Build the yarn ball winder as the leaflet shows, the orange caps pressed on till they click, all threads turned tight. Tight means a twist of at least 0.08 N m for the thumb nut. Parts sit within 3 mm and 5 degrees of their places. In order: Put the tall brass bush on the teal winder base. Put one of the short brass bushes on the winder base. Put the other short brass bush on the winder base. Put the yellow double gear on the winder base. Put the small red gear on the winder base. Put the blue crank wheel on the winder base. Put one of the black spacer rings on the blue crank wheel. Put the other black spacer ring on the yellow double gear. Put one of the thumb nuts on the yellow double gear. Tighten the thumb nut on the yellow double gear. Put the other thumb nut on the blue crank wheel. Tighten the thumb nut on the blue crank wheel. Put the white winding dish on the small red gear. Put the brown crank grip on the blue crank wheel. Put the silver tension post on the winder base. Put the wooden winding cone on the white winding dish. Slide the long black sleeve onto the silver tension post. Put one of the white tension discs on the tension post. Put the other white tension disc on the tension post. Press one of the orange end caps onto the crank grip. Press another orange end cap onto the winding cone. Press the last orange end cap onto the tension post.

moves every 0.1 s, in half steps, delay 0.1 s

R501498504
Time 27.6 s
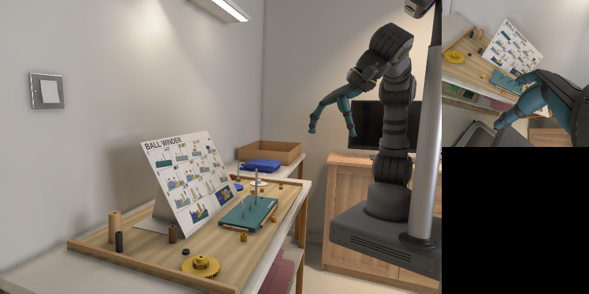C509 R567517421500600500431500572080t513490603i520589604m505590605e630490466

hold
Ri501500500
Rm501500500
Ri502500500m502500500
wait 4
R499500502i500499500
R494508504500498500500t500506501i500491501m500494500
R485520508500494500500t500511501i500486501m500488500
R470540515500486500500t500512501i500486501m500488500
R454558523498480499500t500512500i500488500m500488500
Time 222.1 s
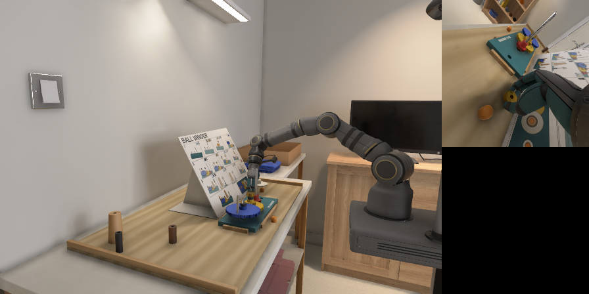C509 R536593543500600500458499409019t513523604i520556605m506554605e606521528

R502488501
R499474497
R489458475500504500500
R477450448500508500500
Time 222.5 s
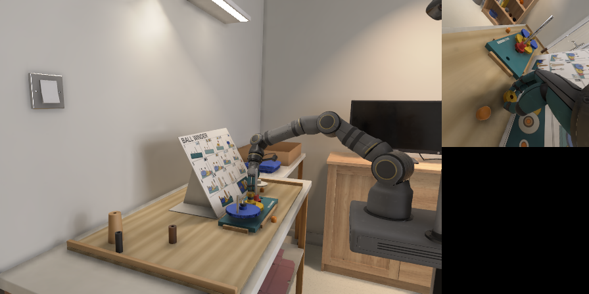C509 R536590542500600500458499409019t513523604i520556605m506554605e607521527

R467448417501512498500
R458448399500514500500
R452450385500516500500
R453452383500518500500
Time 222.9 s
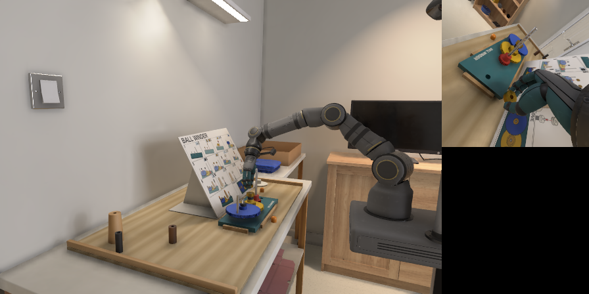C509 R529580527500600500451500413019t513523604i520556605m506554605e607513521

R456454378500520500500
R463456378499524502500
R471460372499540502500
R480464371500558500500
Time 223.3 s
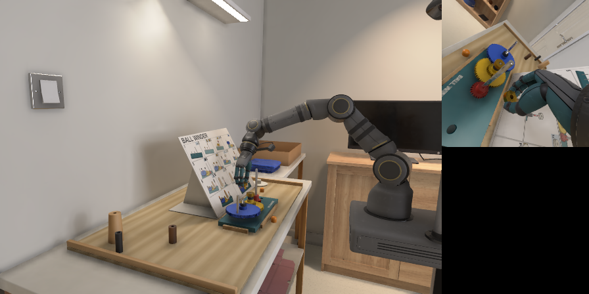C509 R521572504500600500439500421019t513523604i520556605m506554605e608505510

R491466370498572499500
R498472373497576501500
R502482387499568502500
R503494408499554502500
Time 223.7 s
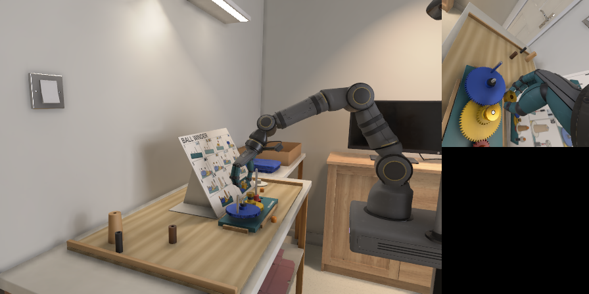C509 R520567480500600500411500455019t513523604i520555605m506554605e615496495

R501510446499534502500
R501520477
R499518496
hold
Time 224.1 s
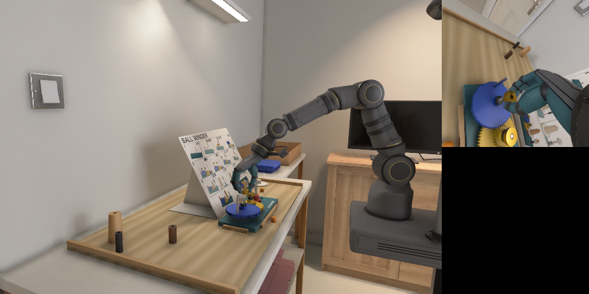C509 R520569470500600500404500473019t513523604i520555605m506554605e618493487

R499502502
hold
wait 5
R498500499
R497502497
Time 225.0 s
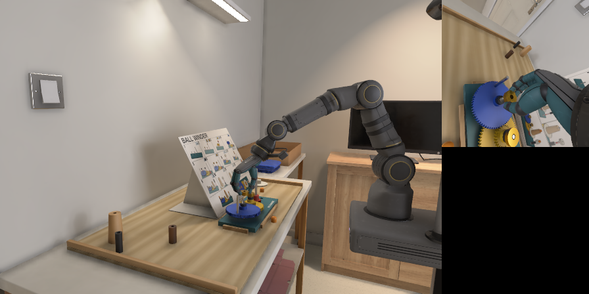C509 R520570470500600500404500473019t513523604i520555605m506554605e617494487

R497508497
R498512499
R499512502
R499510502
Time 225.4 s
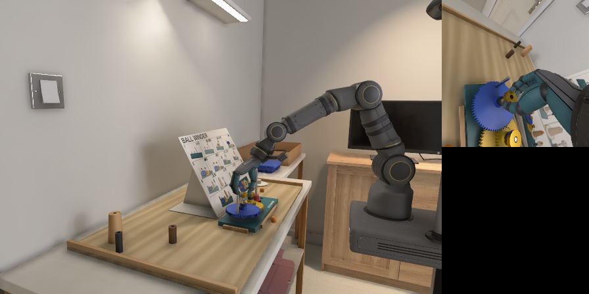C509 R519571469500600500404500473019t513523604i520555605m506554605e616494487

R499506502
R499504502
R497502501
R497502503
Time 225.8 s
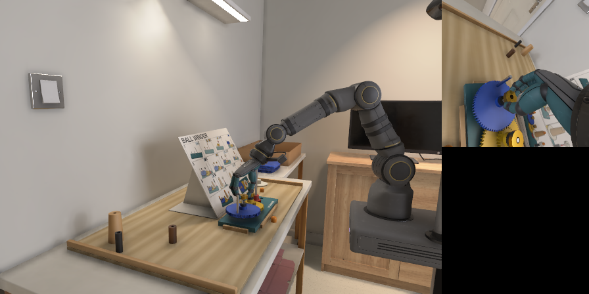C509 R519573469500600500404500473019t513523604i520555605m506554605e615494487

R499502502
R501504503
R502506501
hold
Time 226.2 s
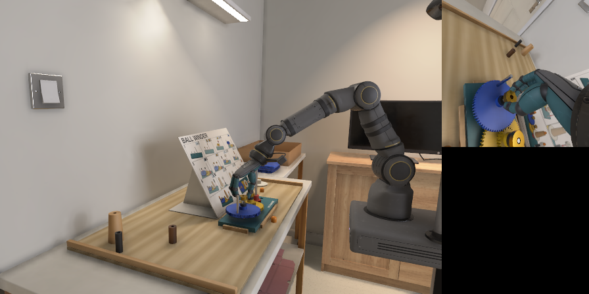C509 R519574469500600500404500473019t513523604i520555605m506554605e615495487

R502502501
hold
R499500502
hold
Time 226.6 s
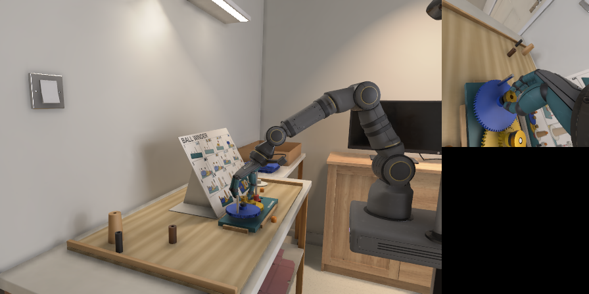C509 R519574469500600500404500473019t513523604i520555605m506554605e615495487

hold
R501502503
R501504503500502500500
R502504501500516500500
R500502500500532500500
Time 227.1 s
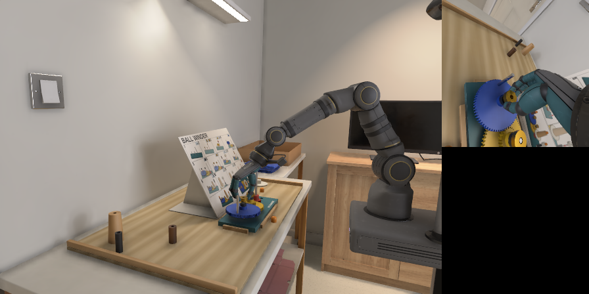C509 R519575469500600500404500474019t513523604i520556605m506554605e615495487

R502502501498548499500
R502502501498558499500
R502502501500564500500
R503502499501564498500
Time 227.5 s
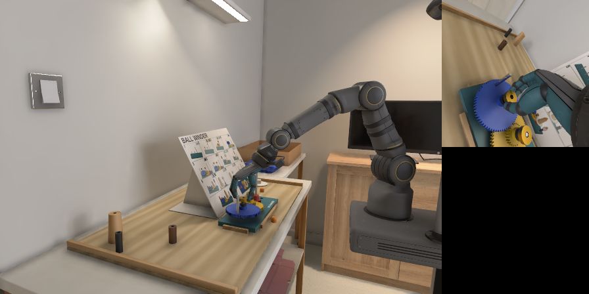C509 R519575469500600499400500500019t513523604i520555605m506554605e616494480

R503500499500558500500
R503500499502548501500
R502500501502530501500
hold
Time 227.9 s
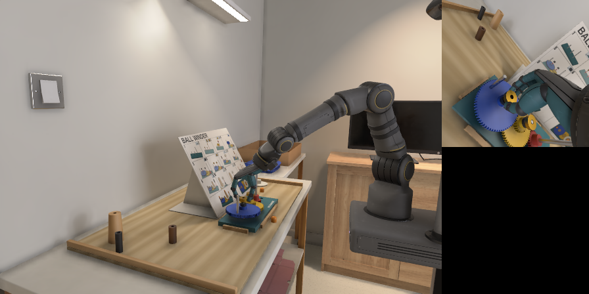C509 R519575469500600499407500536019t512523604i520555605m506554605e616496470

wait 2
Rt501508498i500496499m499495498
Rt500499500i500499500m500499500
Ri500501500m500501500
Rt500499500i500502500m501502500
Rt500498500i500502500m500502500
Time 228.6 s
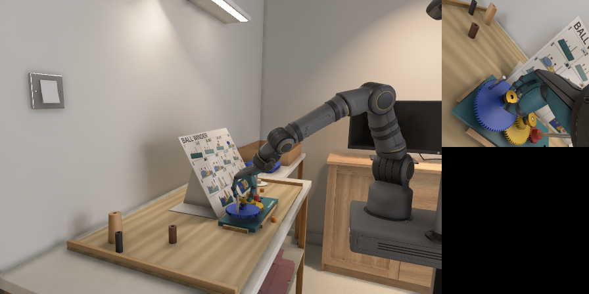C509 R520575469500600500409500542023t512521604i520557605m506556605e616496469

Rt500497500i500503500m500502500
Rt500494500i500506500m500508500
R499500502
Rm500505500
hold
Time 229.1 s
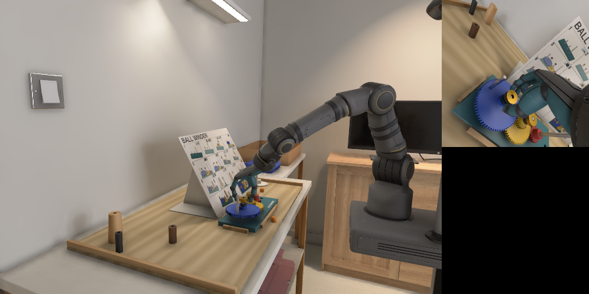C509 R520575469500600500409500542034t512516604i520563605m506563605e616496469

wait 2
R499496502t501500500
R496492499
R488492498
R473496497
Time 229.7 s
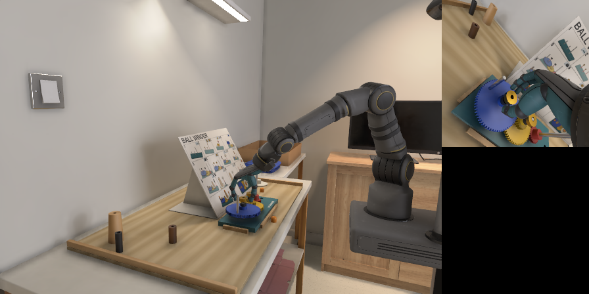C509 R519575469500600500409500542036t513515604i520564605m506564605e616496469

R465498499
R464500501
R468500508
R471500518t499505500
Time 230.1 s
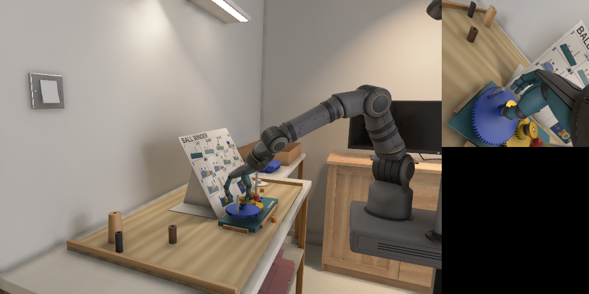C509 R514574468500600500409500542041t514511604i520564605m506564605e612499468

R480500527t498506500
R491500533t496507500
R503500535t493506500
R516500533t491503500
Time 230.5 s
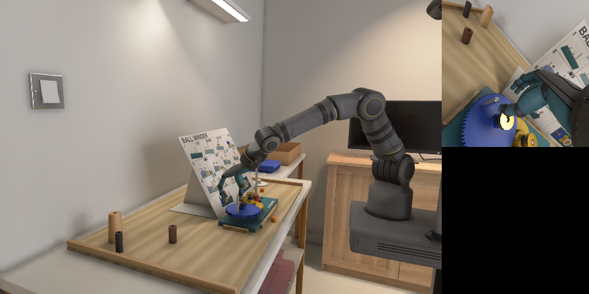C509 R510574471500600500409500542036t519515605i520564605m506564605e609501469

R524500523t491499500
R530500512t494497500
R530500499t496495500
R527498490t500495500
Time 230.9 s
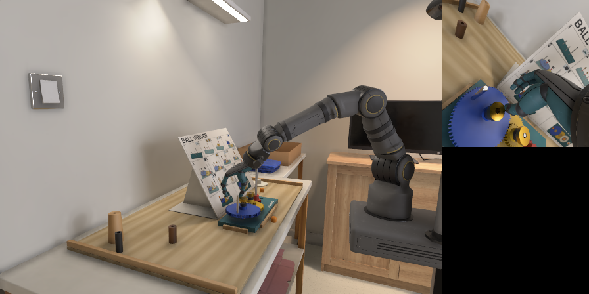C509 R513574475500600500409500542032t510520604i520564605m506564605e611498471

R517500480t503496500
R509500473t505497500
R499500472t506498500
R488500473
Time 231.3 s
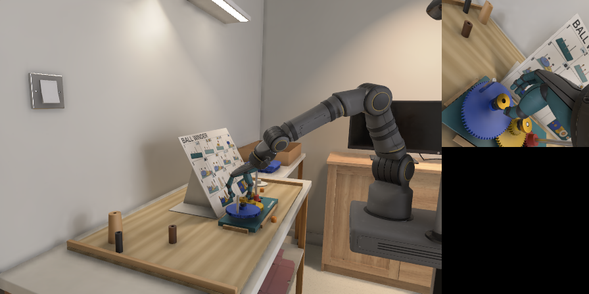C509 R517574472500600500409500542037t508514604i520564605m506564605e614497470

R477500482t507502500
R469500492
R469500504t504505500
R473498516t501507500
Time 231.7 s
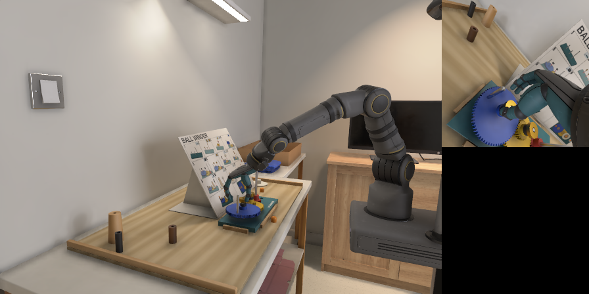C509 R514574468500600500409500541041t515510604i520564605m506564605e612499468

R481498525t499507500
R491498533t497506500
R502500532t495505500
R515500530t493502500
